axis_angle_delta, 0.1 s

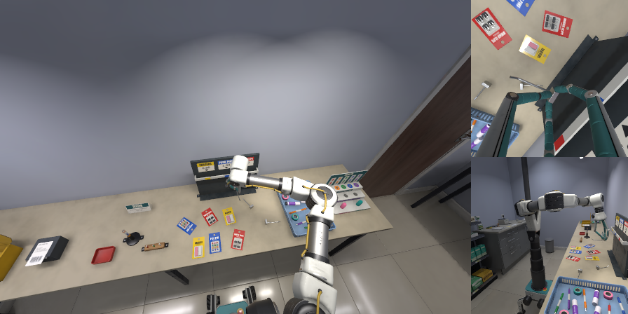R 645 -113 211, 20 2 -98, 97 12 20, 13, tips 0 -1 197, 17 9 201, -17 9 201. Base. Camera 67 -21 1099, 69 -10 -72, -15 -99 0

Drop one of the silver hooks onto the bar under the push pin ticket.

position: 4.5 3.2 5.6; rotation: 0.00 -0.09 -1.00 4.8; gripper: 0.0; thumb: 0.0 0.5 -0.2; index: -1.3 -0.5 -0.4; middle: 1.3 -0.5 -0.4
base: 0.0 0.0 0.0
